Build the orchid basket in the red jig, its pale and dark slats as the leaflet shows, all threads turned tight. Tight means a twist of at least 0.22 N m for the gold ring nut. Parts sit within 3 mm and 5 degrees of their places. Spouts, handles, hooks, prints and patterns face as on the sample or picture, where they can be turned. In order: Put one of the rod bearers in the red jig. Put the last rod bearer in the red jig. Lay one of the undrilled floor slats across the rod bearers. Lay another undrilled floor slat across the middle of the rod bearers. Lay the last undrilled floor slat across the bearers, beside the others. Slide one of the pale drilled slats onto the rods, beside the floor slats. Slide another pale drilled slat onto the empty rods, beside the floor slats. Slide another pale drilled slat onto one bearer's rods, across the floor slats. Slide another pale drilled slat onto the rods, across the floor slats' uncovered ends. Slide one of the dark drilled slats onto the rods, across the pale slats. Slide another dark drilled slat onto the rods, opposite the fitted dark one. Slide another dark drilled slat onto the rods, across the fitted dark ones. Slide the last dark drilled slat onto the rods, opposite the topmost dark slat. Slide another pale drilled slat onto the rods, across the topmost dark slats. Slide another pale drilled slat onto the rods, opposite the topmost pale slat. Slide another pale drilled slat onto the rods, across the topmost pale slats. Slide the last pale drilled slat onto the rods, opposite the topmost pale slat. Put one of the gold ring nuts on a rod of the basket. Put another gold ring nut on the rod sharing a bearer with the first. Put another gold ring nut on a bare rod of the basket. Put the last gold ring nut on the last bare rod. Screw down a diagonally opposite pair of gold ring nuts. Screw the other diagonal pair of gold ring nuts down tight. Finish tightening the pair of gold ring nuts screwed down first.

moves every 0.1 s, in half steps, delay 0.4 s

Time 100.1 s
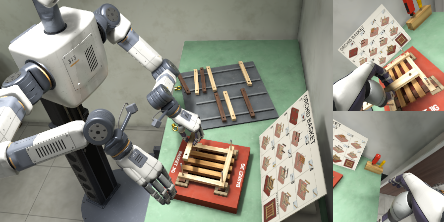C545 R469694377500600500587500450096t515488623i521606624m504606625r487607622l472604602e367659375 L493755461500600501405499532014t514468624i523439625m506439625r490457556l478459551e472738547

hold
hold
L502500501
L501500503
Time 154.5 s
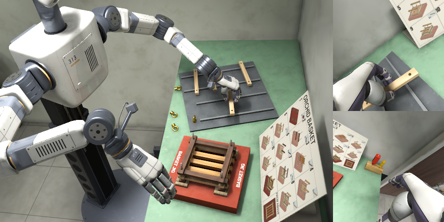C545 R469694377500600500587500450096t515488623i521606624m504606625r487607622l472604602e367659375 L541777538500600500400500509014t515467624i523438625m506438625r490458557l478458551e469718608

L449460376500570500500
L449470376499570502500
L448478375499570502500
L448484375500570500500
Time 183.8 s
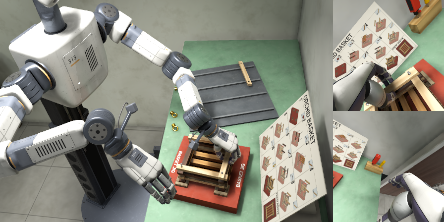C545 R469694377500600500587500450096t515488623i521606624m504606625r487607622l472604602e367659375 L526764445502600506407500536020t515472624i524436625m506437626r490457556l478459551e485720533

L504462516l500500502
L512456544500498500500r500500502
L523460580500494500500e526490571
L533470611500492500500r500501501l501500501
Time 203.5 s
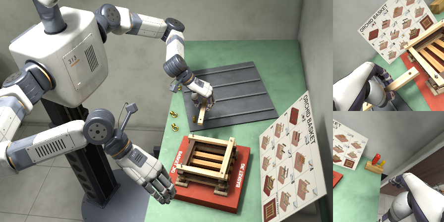C545 R469694377500600500587500450096t515488623i521606624m504606625r487607622l472604602e367659375 L509755505500600500403500526014t516468624i523439625m507440625r490458556l478458551e482718591

L458506397500504500500e489514395
L469512426500504500500
L479516453
L491514476t500481493i499509497r499499500
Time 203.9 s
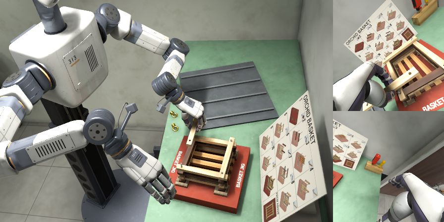C545 R469694377500600500587500450096t515488623i521606624m504606625r487607622l472604602e367659375 L497754475499600500406499533014t516468624i523439625m507440625r490458556l478458551e484727564

hold
hold
hold
hold
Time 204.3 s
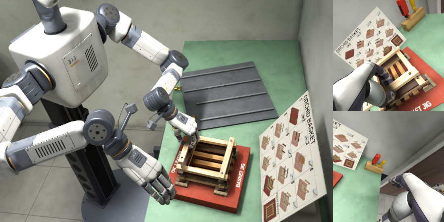C545 R469694376500600500587500450096t515488623i521606624m504606625r487607622l472604602e367659375 L490756460499600501406499535014t516468624i523439625m507440625r490458556l478458551e482729547

hold
L498500499501500498500
L498502499501498498500
L498504499501498498500
L500508500
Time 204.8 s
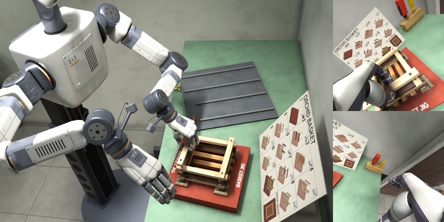C545 R469694377500600500587500450096t515488623i521606624m504606625r487607622l472604602e367659375 L490757458499600500406499535014t515468624i524439625m507440625r490457556l478458551e482729546

L500512500
L500512500
L500512500
L500512500
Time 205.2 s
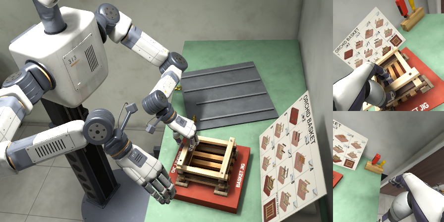C545 R469694377500600500587500450096t515488623i521606624m504606625r487607622l472604602e367659375 L489758458500600501406499534014t515468624i524439625m507440625r490457556l478458551e481730546

L500512500
hold
Lt502481493i499508497
L500500500
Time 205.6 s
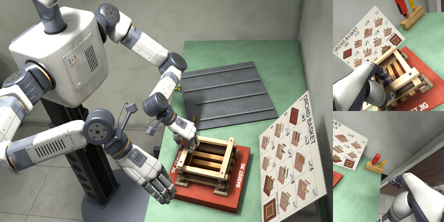C545 R469694377500600500587500450096t515488623i521606624m504606625r487607622l472604602e367659375 L489760458500600501406499534014t515468624i524439625m507440625r490457556l478458551e481730546

hold
hold
L500504500
L500512500t501482494
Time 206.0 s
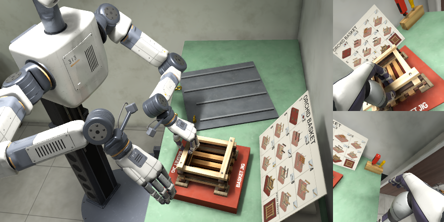C545 R469694377500600500587500450096t515488623i521606624m504606625r487607622l472604602e367659375 L489761458500600501406499534014t515469624i524439625m507440625r490457556l478458551e480731547

L500518500t501491498i499504499m499505498
L500516500t500501500i500499500m500499500
L500510500t500502500i500497500m500498500
Lt500503500i500496500m500496500
L499502502m500497500
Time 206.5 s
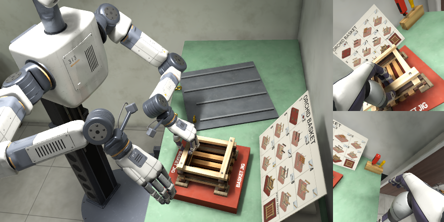C545 R469694377500600500587500450096t515488623i521606624m504606625r487607622l472604602e367659375 L489762458500600501406499534014t516469624i524439625m507440625r490457556l478458551e480731547

Lt500502500
Lt500501500i500499500m500497500r500501502l500502502
Li500498500
Lt500505501i500492502m499502497l501502502
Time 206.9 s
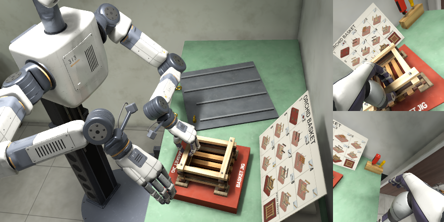C545 R469694377500600500587500450096t515488623i521606624m504606625r487607622l472604602e367659375 L489764458500600501406500534019t516471624i524437625m507437625r490457556l478458551e479732547

Lt499517503i497479503m498517484r500500502
Lt499530501i494469500m498521468r500502503l501500502
Lt500533498i495470497m500517459r501503504l500500504
Lt500523496i494481496m501509466r500501506l500501503
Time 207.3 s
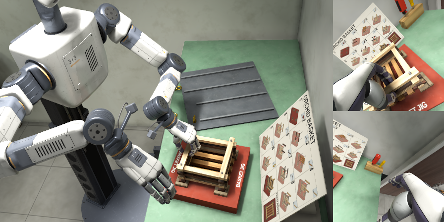C545 R469694377500600500587500450096t515488623i521606624m504606625r487607622l472604602e367659375 L489765458500600501406500534024t516473624i524434625m507434625r490458558l478460553e479732547

Li496491497m501502485l501501503
Lm501501494r500499503l500500502
Lm500500497l500500502
hold
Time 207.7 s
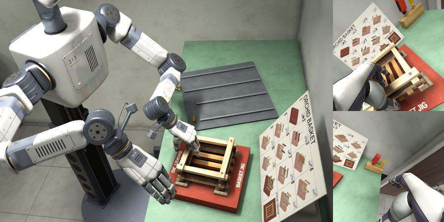C545 R469694377500600500587500450096t515488623i521606624m504606625r487607622l472604602e367659375 L489765458500600501406499534056t515500626i519403626m505455593r490460561l479461555e479732547

hold
hold
hold
hold
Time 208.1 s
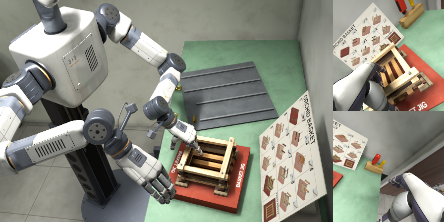C545 R469694377500600500587500450096t515488623i521606624m504606625r487607622l472604602e367659375 L489765458500600501406499534071t515512623i515394623m506457575r490460566l478461559e479732547

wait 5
L500484500t501484502i500517502
L500468504501498498500t501483502i500518502
L499454530504490498500t500485501i500515501e511488504
L495458557508482498500t500489500i500512500e512490519
L495468569508480498500t500488500i500512500
L495484564508482498500t500487500i500512500
L495494560508484498500t500489500i500512500
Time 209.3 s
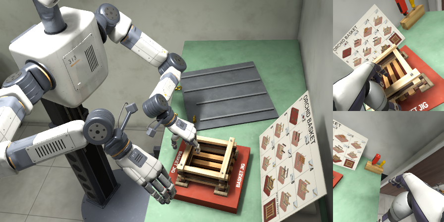C545 R469694377500600500587500450096t515488623i521606624m504606625r487607622l472604602e367659375 L489761459500600501406500534049t516498625i515410625m506457575r490460566l478461559e480731547

L494496554507484500500t500491500i500505500e509492524
L492494553507484500500t500493500i500505500e560430523
L492496569512478500500t500498499i500505499m500500499e604360521
L495498596516468500500t500497500i500503500e606328517
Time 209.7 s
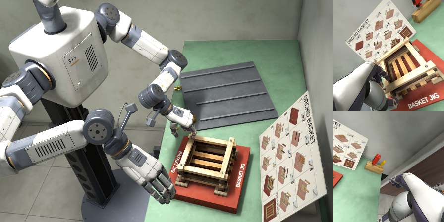C545 R469694377500600500587500450096t515488623i521606624m504606625r487607622l472604602e367659375 L488755471502600506402500522028t515484625i515424626m506457575r490460566l478461559e481730551

L496502618520458502500t500494499i500506499e581336517
L495500633524452502500t500499500i500501500e554360518
L492500641525446505500i499500500m500499501e532388525
L491502647527442506500e518412541
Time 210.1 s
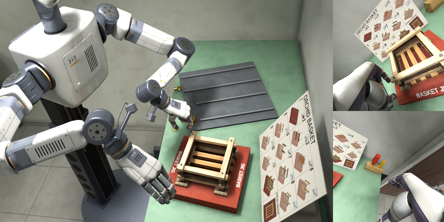C545 R469694377500600500587500450096t515488623i521606624m504606625r487607622l472604602e367659375 L487755483501599512400500509017t515476624i516431625m506457574r490460566l478461559e491719556

L491506647526440511500t500501500e509422549
L492510646527440513500e505424556
L495514645526440515500e495444576
L494518647523440516500e480478599
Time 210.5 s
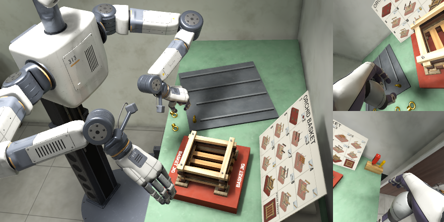C545 R469694377500600500587500450096t515488623i521606624m504606625r487607622l472604602e367659375 L485755509494597525403500477015t515475624i515432625m506457574r490460566l478461559e503691560

L492524646522442517500e468500620
L492534646518444520500e457504623
L493544644516444521500e447508620
L495556640514446520500e441516609
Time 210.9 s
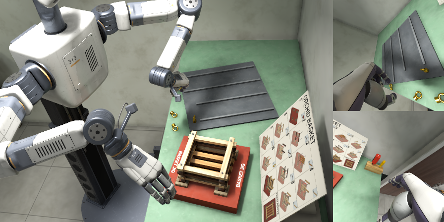C545 R469694377500600500587500450096t515488623i521606624m504606625r487607622l472604602e367659375 L483757538475590535419500441016t515475624i515432625m506456574r490460566l478461559e504678572

L494568630512452519500e446522585
L494584614510456519500e464522551
L496594590507462516500
L500592560505470512500
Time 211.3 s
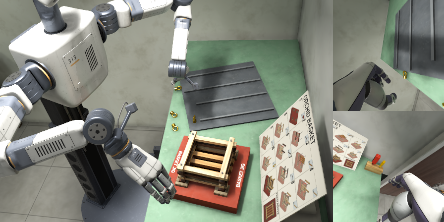C545 R469694377500600500587500450096t515488623i521606624m504606625r487607622l472604602e367659375 L481763566451582530447499415016t515475624i515432625m506456574r490460566l478461559e496678595

L502580533502480508500
L501558514501488505500
L500536504501492503500
L500516500
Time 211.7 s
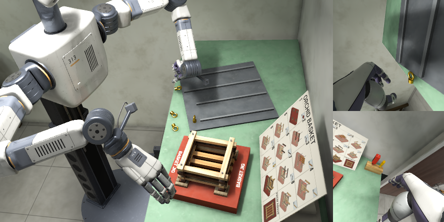C545 R469694377500600500587500450096t515488623i521606624m504606625r487607622l472604602e367659375 L479780586434573518474500403016t515475624i515432625m506456574r490460566l478461559e488683607

hold
hold
hold
hold
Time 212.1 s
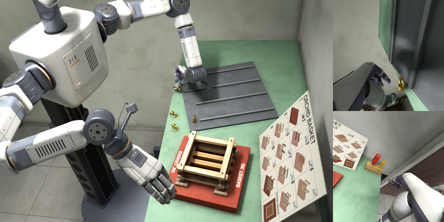C545 R469694377500600500587500450096t515488623i521606624m504606625r487607622l472604602e367659375 L479790589430570513482500402016t515475624i515432625m506456574r490460566l478461559e489689603

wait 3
L497502501501486487500
L496506502500472472500
L494510503499464465500
L492514502498466467500
L492518502498470471500
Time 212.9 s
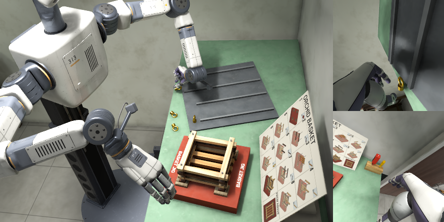C545 R469694377500600500587500450096t515488623i521606624m504606625r487607622l472604602e367659375 L479790589430570513482500402016t515475624i515432625m506456574r490460566l478461559e489689603

L495520501500474477500t500495500i500505500
L497522501501484487500
L500520500i501505500
Lt500496500i501505500
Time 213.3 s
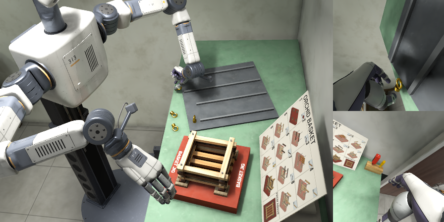C545 R469694377500600500587500450096t515488623i521606624m504606625r487607622l472604602e367659375 L478792589444583500503501400016t515475624i515432625m506456574r490460566l478461559e486687609

L500504500i501505500
Lt500497500i500505500
Lt500499500i500502500
Lt500494498i500506498m500500498r500500499l501499499
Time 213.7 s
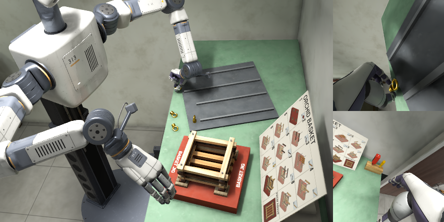C545 R469694377500600500587500450096t515488623i521606624m504606625r487607622l472604602e367659375 L478797589454588493515500401009t515471624i515436625m506456575r490460566l478461559e484688610

L500492500t501488497i502511496m500500497r500500497l501499498
L500476500t501486496i502513495m500500497l501499497
L500450496500506496500m500500497r500500497
L501424487501516491500t501486496i502513496m500500497r500500497l500500498
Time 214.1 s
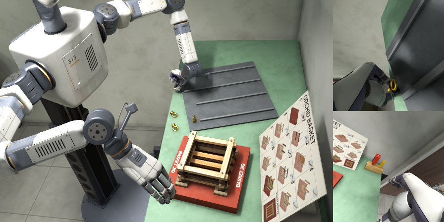C545 R469694377500600500587500450096t515488623i521606624m504606625r487607622l472604602e367659375 L478797589454588493515500401006t515469625i516440626m506456575r490460566l478461559e484688610

L507404465500528484500t501489496m500500497r500500497l500500498
L512394435500540477500m500500497r500500497l500500498
L520398410499548474500t499502502i499497502m500501505r500500505l500501504
L516434428498536480500i499498502l500501505
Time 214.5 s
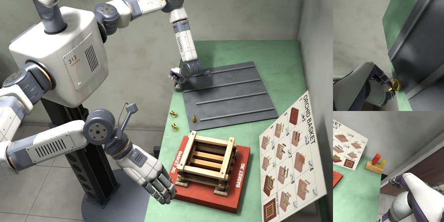C545 R469694377500600500587500450096t515488623i521606624m504606625r487607622l472604602e367659375 L478793589454589494513500401000t515464623i516445624m506456571r490460563l479460557e483686612

L509474464t500500502
Lt500497501i500503501
Lt500496500
Lt501496499i501504499
